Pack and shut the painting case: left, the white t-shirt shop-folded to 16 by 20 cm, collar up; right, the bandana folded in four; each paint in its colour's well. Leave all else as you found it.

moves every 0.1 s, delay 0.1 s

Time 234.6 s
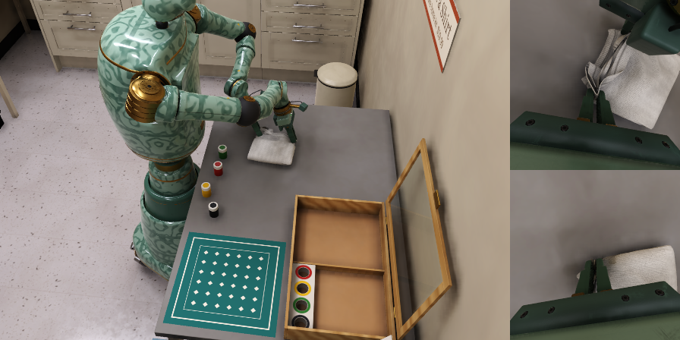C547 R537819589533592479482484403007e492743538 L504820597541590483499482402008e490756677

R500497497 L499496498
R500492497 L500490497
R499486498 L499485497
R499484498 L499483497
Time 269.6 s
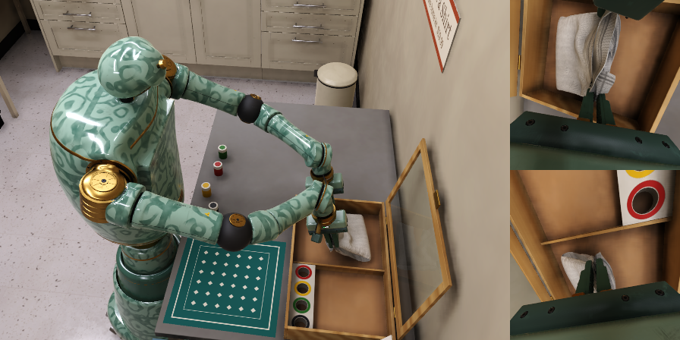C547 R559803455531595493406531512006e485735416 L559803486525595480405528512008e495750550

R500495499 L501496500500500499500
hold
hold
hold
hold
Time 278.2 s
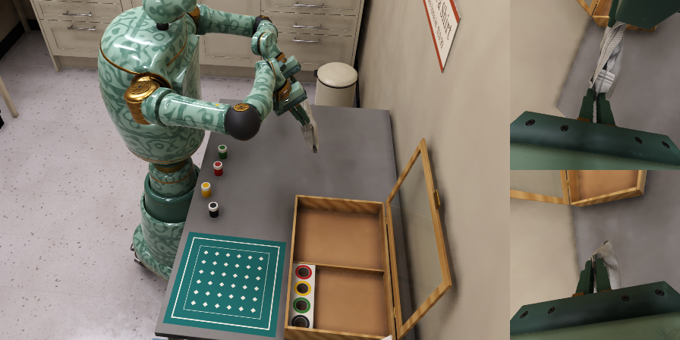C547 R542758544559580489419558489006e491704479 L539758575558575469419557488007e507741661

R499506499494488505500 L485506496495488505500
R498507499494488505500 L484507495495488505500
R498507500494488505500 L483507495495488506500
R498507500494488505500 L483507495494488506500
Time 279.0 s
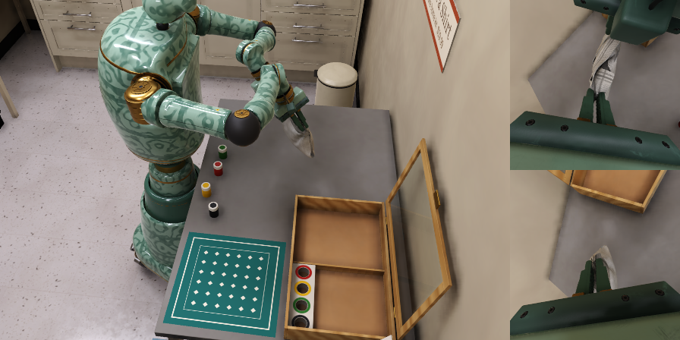C547 R541764543549587492423540450006e491708478 L525765570555580476422539451007e509742652

R496508501494488505500 L483507493494488506500
R496507502494489505500 L483507494495488506500
R496507502494489505500 L483507493495488506500
R496507503494488505500 L484507493494488506500
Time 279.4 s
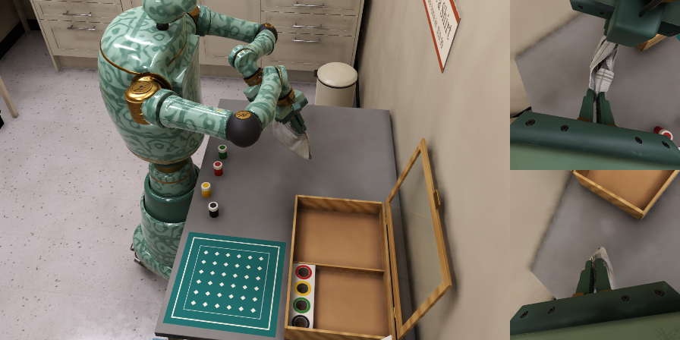C547 R539768544544590492430528434006e492710479 L517768567552583479429528435007e510741647

R496507505494488505500 L485507493494488506500e501503488
R495507506494488505500 L484507493494488506500
R495507506494488505500 L485507493494488505500
R495507506494488505500 L486507493494488505500
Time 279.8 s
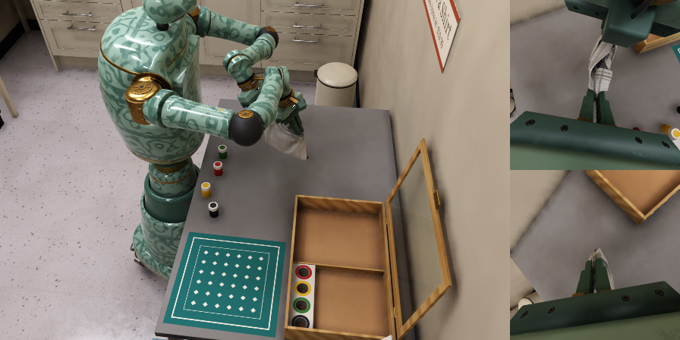C547 R537771546538592491442517420006e493711482 L511772564548585480440516421007e511741641

R495507506494488505500 L487508494494488506500
R495507506494488505500 L488507494494488506500
R495507507494488505500 L489507494495488506500
R496507507494488505500 L489507493495488506500
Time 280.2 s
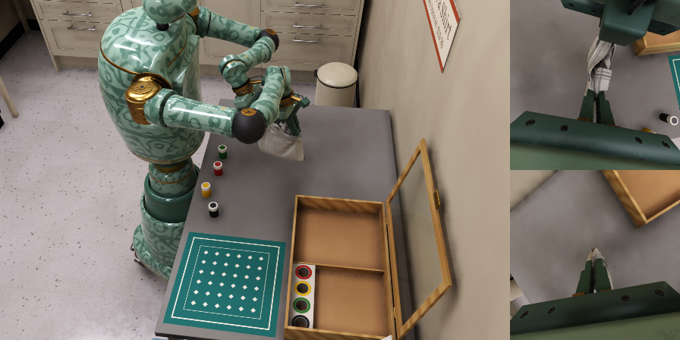C547 R535775549533594489456505410006e495713485 L506775561545587481455504411007e511741637

R495507508494488505500 L490507493494488505500e497507493
R496507509494488505500 L491507495494488505500
R496509511494488505500 L492509496494489506500
R497512513494490504500 L494513500495490505500
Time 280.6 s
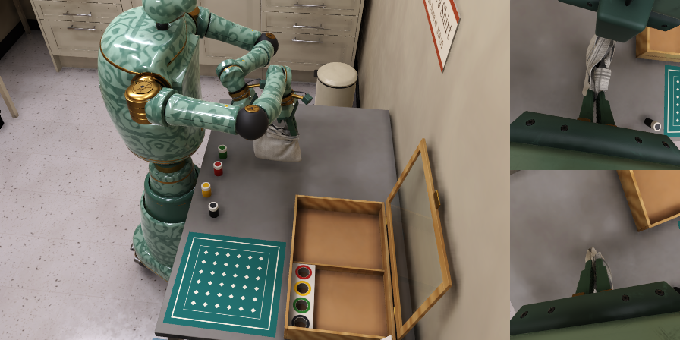C547 R534778553528595485473493404006e497714491 L502778559541589482472493404007e510743633

R498515517495492503500 L496516505496492504500
R500521524498495502500 L498521517497495502500
R502526529 L501526530
R504525534 L503525536
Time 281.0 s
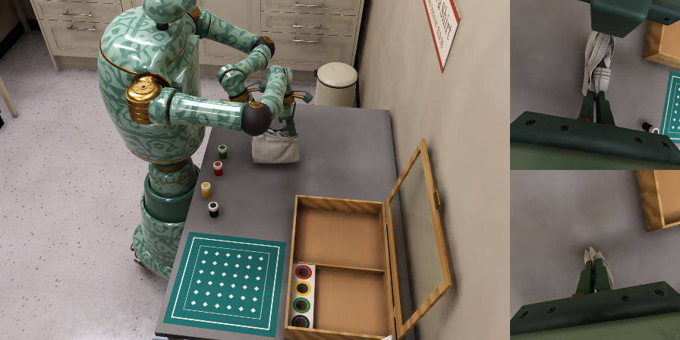C547 R533787561525595483484486402006e499719500 L500787563538590481482487402007e507749638

R504522536500500499500 L504522536
R504522534499500497500 L504522534
R504523531499500496500 L503524531
R504524528499500496500 L502524528499501500500
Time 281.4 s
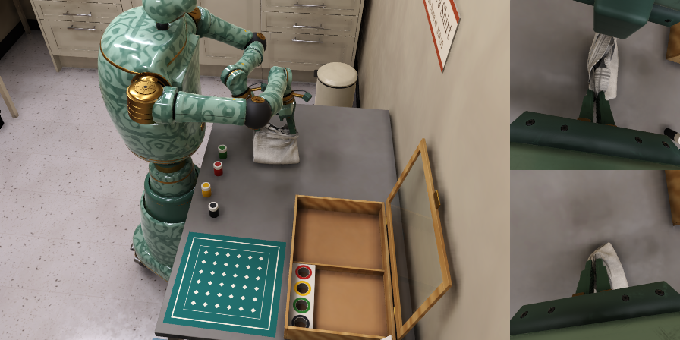C547 R535797576526595481483485403006e500727516 L502797579538590480482486403007e500756657

R503523526499500496500 L503523526
R503520523500500496500 L502520523500500499500
R503518520501499496500 L502518520
R502517517502499496500 L502517517500500499500
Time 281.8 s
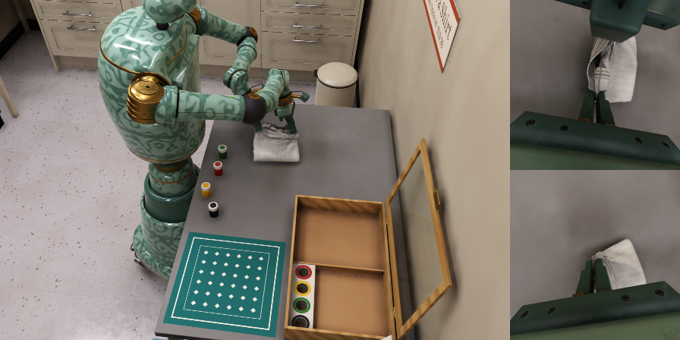C547 R536807587531593480482485403006e496735530 L503807589538590479481486403007e491758672

R502516514 L501516515500500499500
R502514511501500498500 L501514511499499498500
R501512509501499498500 L501512509
R500509507501499498500 L500509507500500499500
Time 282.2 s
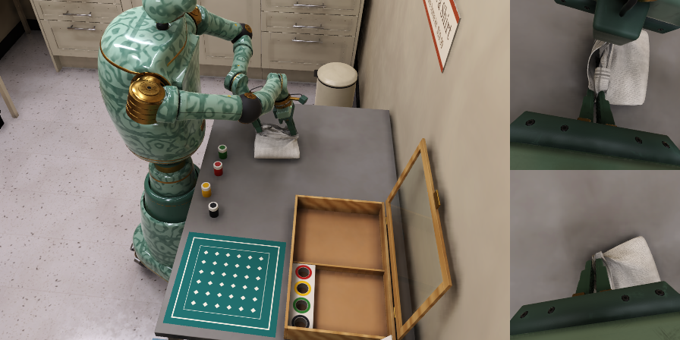C547 R537814593534592482482487402006e493740538 L504814595540589479481485403007e486758678

R501506504 L500506505
R500504503 L500503502
R500501501501500500500
R500500500
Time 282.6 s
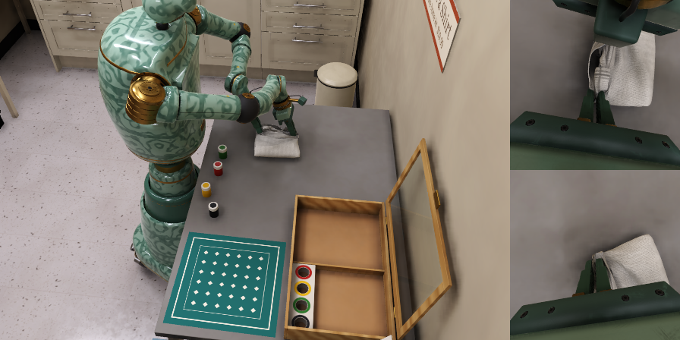C547 R537816595535592483483488402006e491742540 L505816597541589479481486403007e484758680

hold
hold
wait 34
R500501502500499499508 L500501502502499499507
R501502504500499499522 L500502504504498499521
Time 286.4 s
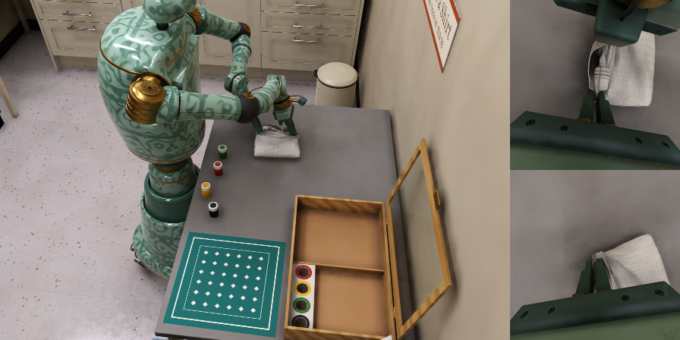C547 R537816595535592483483489402006e491742540 L505816597541589479481486403007e484758680

R501502507502499500500 L500501507504498499500
R501500509504499500504 L501499509504498499504
R501497511505498499500 L501498512504498500500
R501496513505498499500 L501497513504498500500
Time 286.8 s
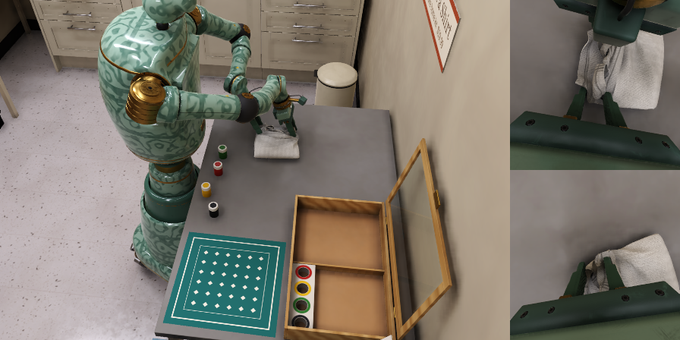C547 R538817597536592486484491402032e491742542 L505817600543589485483492402032e484758680

R502496514505498499500 L501496514505498499500
R501495514506498499500 L501495513506497499500
R501493512505498499500 L502493511506497499500
R501490509504498500497 L501490509505498500500
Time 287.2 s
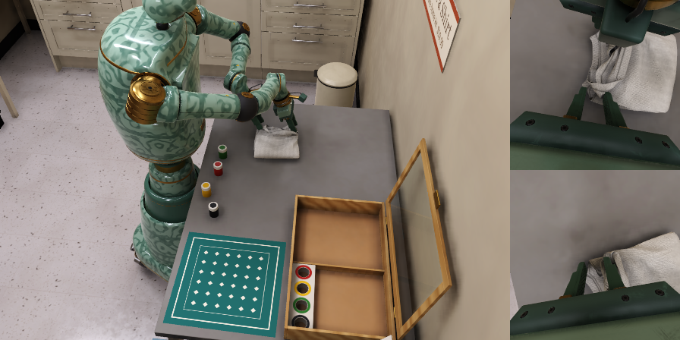C547 R538815603537593494487499401032e490742542 L505815606544590493487499401032e484757681

R500486505503499503497 L500486505503499502500
R500483501502500505500 L500484501501499503496
R500482496501500506500e507487493 L499482496501500504500e512491496
R499482492501500507500 L499482493501500505500
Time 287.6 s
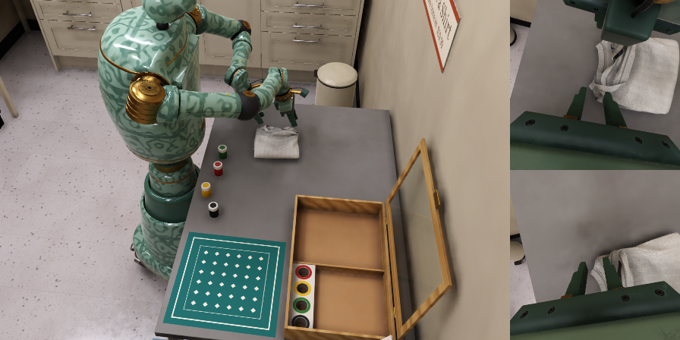C547 R539809606534594499489503401029e492739541 L506810608542591498489503401030e485755681

R499486491501500505500 L499486491500500504500
R498491493501500503500 L499491493500500502500
R499495496500500502500 L499496496500500501500
hold
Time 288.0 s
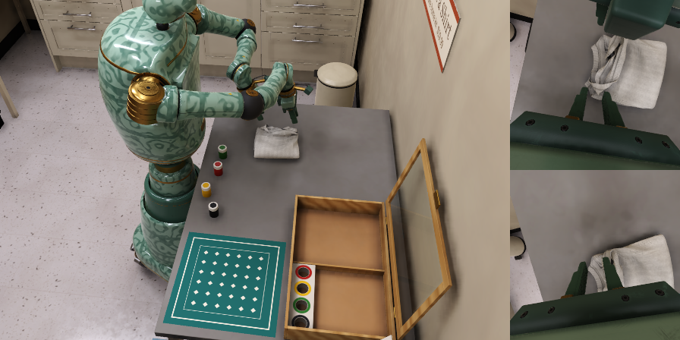C547 R538804602527596501489504401029e495735537 L505804605537593499488503401028e490753678

hold
hold
R500501497499500500503 L501502499500500500504
R501503493499500500511 L502505499499500501511
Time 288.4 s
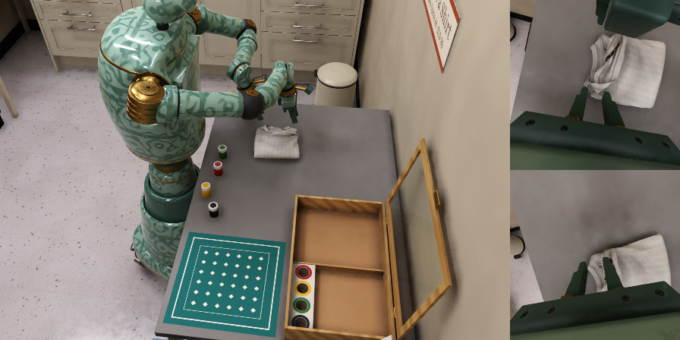C547 R538803602526597500489504401029e495735537 L506804605537593499488503401028e490753678

R502505489499501500500 L504508498497501501500
R502506487498501500506 L505511498496501501505
R501508490 L504512499497501500500
R500509493499500500500 L503512499497501500500
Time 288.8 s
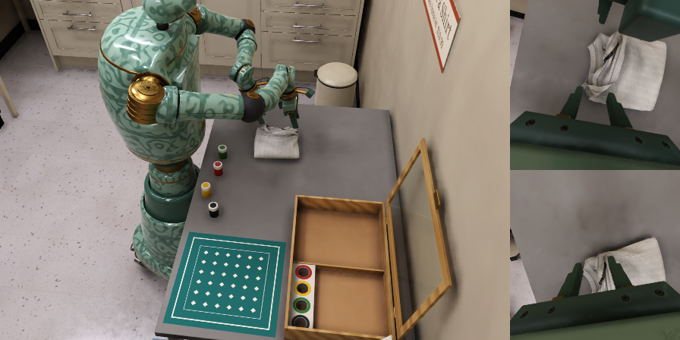C547 R539805598526597498488501401046e495736534 L507807604535594495488499401044e489754679

R500511496499501500500 L502513499
R500512498 L501513499
R500514499 L501513499
R500515499 L500513499
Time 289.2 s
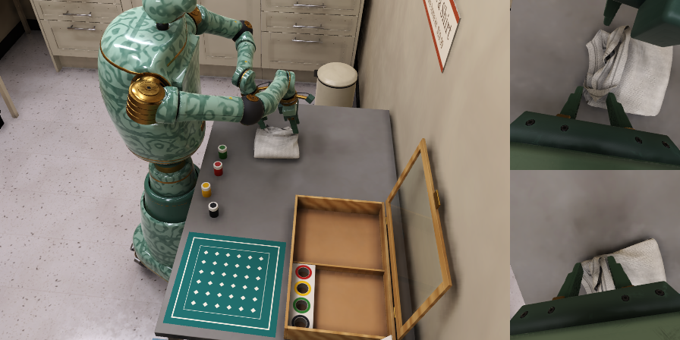C547 R540810596526597497487500401046e494739534 L508813604535593492487497401044e487756680

R500513499 L500511500
R500508499 L500507500
R499504500
hold
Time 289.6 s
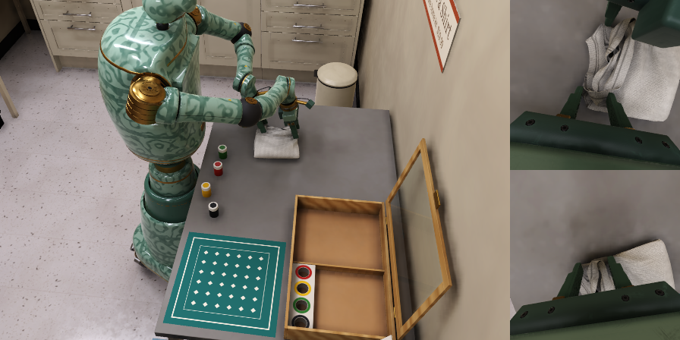C547 R540816595526597496487500401046e493742535 L509818603535593492487497401044e485758680

hold
R500500501500500500491 L500500499500500500491
R500500501500500500490 L499500497500500500490
R500499501500500500490 L499500496500500500490
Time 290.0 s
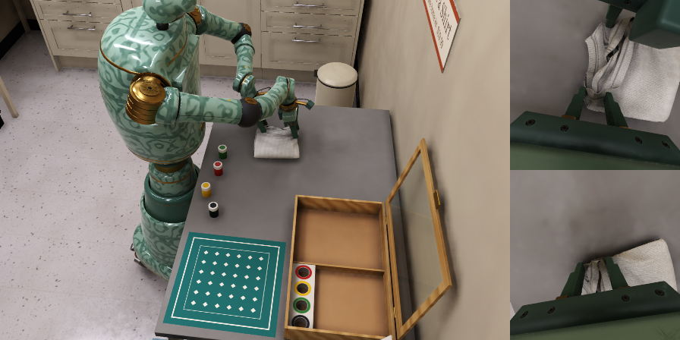C547 R540816596526597497487500401036e493742536 L509818603535593492487497401034e485758679

R500499500500500500490 L499499496500500500490
R500499501500500500490 L499499497500500500492
R500500501500500500490 L499499497500500500490
R500500501500500500491 L499500496500500500492
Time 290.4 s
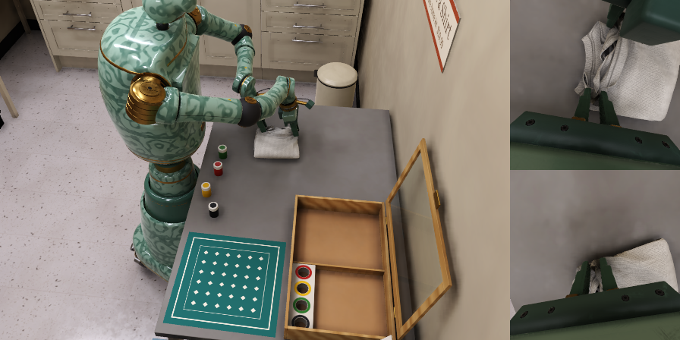C547 R540816596526597497487500401016e493742536 L508818602535593492487497401014e486758678

L500500496
R499499500500500500497
hold
R500499500500500500505
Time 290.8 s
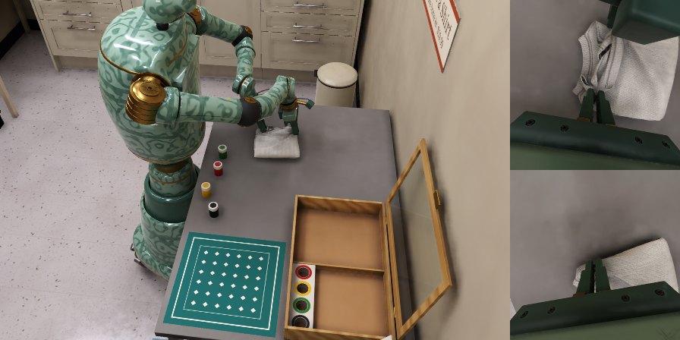C547 R540816596526597496487500401005e492742537 L508818600535593492487497401007e486759677

R500500500500500500495 L499500500500500500495
hold
L499500499
hold
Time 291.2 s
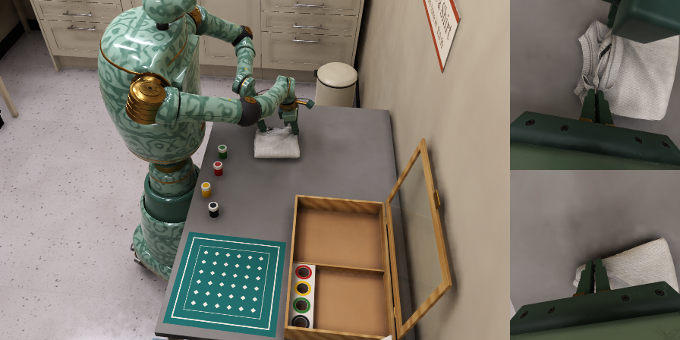C547 R540816596526597496487500401005e492742537 L508818600535593492487497401004e486759677

hold
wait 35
R499495499 L500495498
R499489497 L499490496
R499483493501500501500 L498483493501500501500
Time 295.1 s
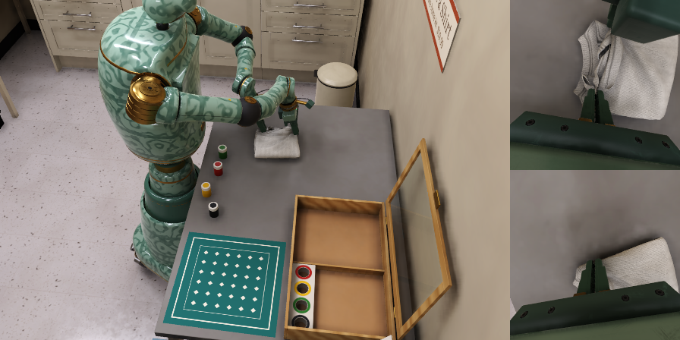C547 R540815596526597496487500401003e493742536 L508817600535593492487497401004e487759676

R498479489501499502500 L498478489
R498476484501499502500 L498476483501500501500
R497475480501500502500 L496475479501500501500
R496476476502500503500e508483468 L496475476501500501500e522492471
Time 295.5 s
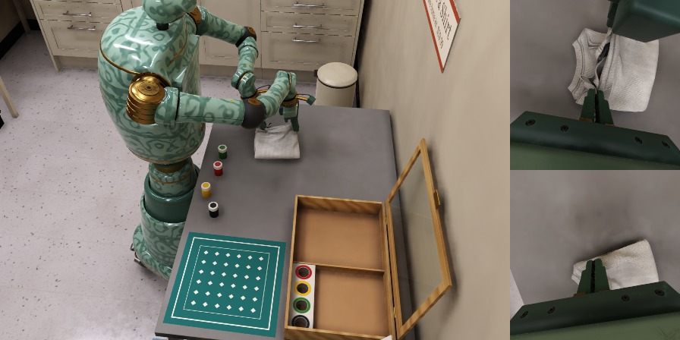C547 R539807592524597498488501401003e496737528 L508809595534594493487497401004e491758671

R495478473 L496477473501500501500
R495480470501500502500 L495480470501500502500
R495483468501500503500 L494483468
R495487465501500503500 L494485465501500501500
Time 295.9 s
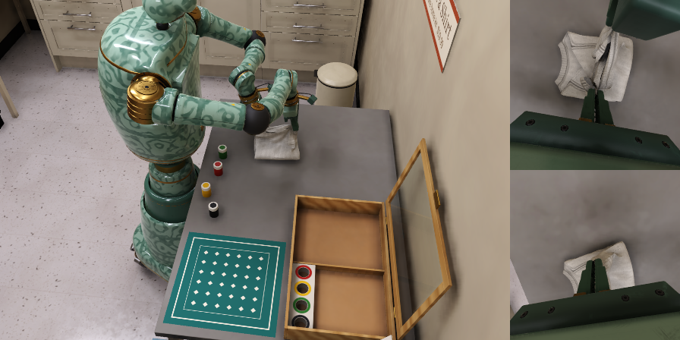C547 R538797580522598501488503401003e499731513 L506799584532595495487499401004e500755658

R495490463501500503500 L494488463501500501500
R495493463501500503500 L493492462501500501500
R494496462501500502500 L493495462501500501500e504497458
R494500462501500502500 L493499462500500501500
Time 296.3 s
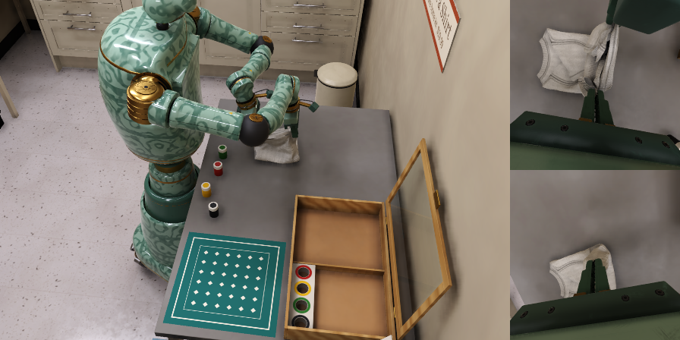C547 R536793565518598503488505401003e497728497 L503794568530595496487500401004e507750639

R494504462501499502500 L493503462500500502500
R494508463502499502500 L493507462
R494511464502500502500 L493510463500500501500e489508464
R495513466501500502500 L494513466501500501500e485512467
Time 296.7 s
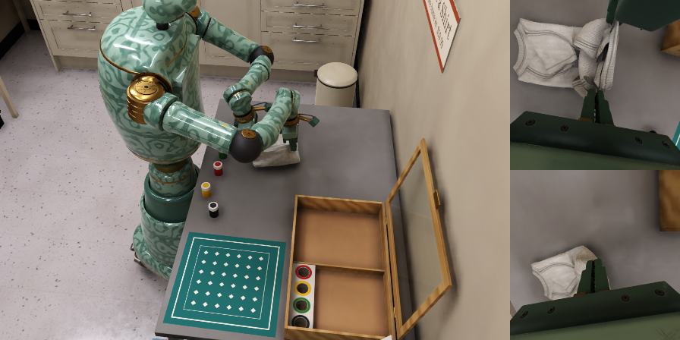C547 R534794548516599505489507401003e491729481 L500795551528596498487501401004e505751622

R495516468501500502500 L495516468
R496519470501500502500 L495520470500500501500
R496522473501500502500 L495522472
R497524476501500502500 L496524476500500501500
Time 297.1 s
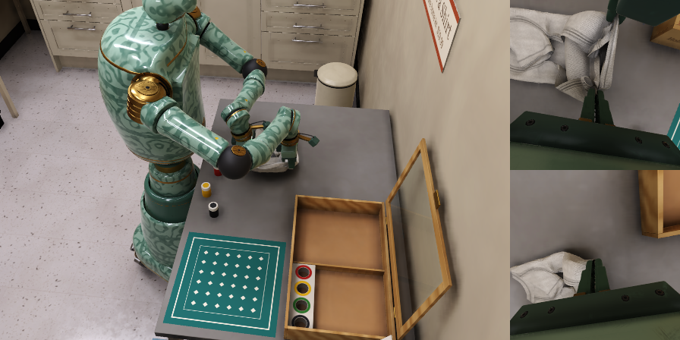C547 R532801534513599507488508401003e484733471 L498802537527596500488503401004e498755608

R497525479501499502500 L496526479
R497525483501499502500 L497526483
R498523487501500501500 L498524488500500500500
R499517492501500500500 L499518493
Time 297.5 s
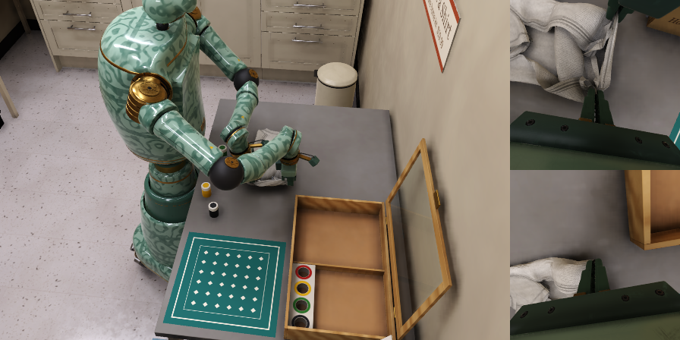C547 R531812524509599508489509401003e479738466 L496813527525597500488503401004e491759599

R499511496501500500500 L499512496500501501500
R499506499 L499506499
L500502500500500500500
R500499500
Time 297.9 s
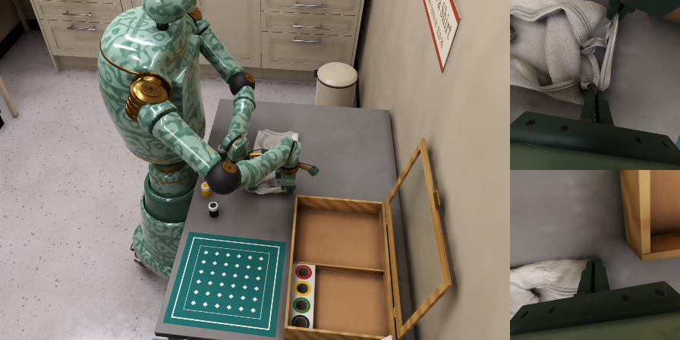C547 R530818522509599510489511401003e477741466 L496818525524597500488504401004e488760597

hold
hold
R499501498500500501510 L499502499499500500510
R499501496500500501522 L499503496498500501522
R498501493499500501500 L499502493497500501500
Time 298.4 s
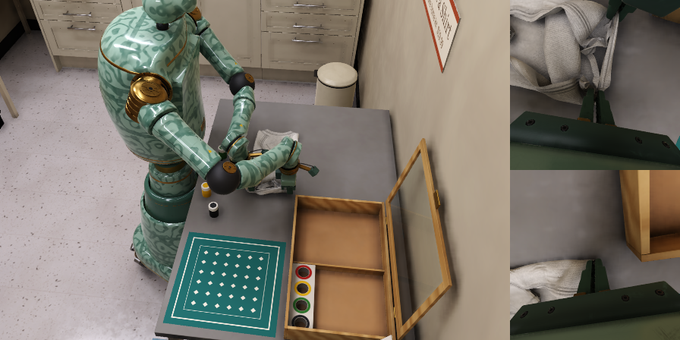C547 R530818521508599510489511401006e477741466 L496819524525597500488503401014e488760597

R496500491498500500500 L499500491496500500500
R496499489498500500500 L498498489495501500500
R496497487498501500500 L498497487495502501500
R495496487498501501500 L498496486495502501500
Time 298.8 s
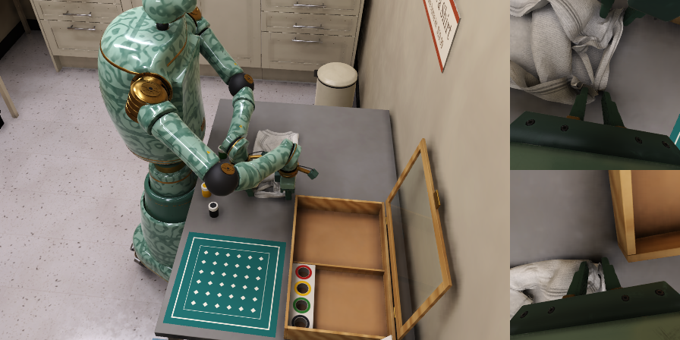C547 R529819517508599508488508401025e476741464 L496819521524597494487497401026e487761596

R495495487498500501503 L498495486494501501503
R496492489498500500500 L498493488494501500500
R496489492 L498490491495501500500
R498485496 L499484496497501500500
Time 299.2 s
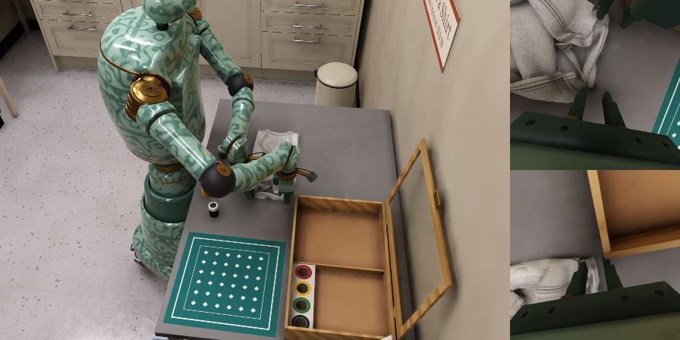C547 R528816512507600505488505401028e473739461 L495817515522597486485489402029e487760595

R500480499 L500480500
R501476504 L501476505501500500500
R500476509 L501475509502499500500
R501481510 L501481509502499500500
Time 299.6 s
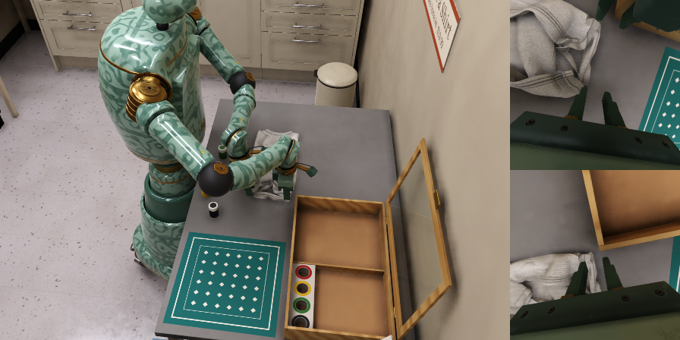C547 R527808511508600504487505401028e473735459 L495809514522596484484487402029e489758596

R501488508 L501489507
R500494505 L501494504502500500500
hold
hold
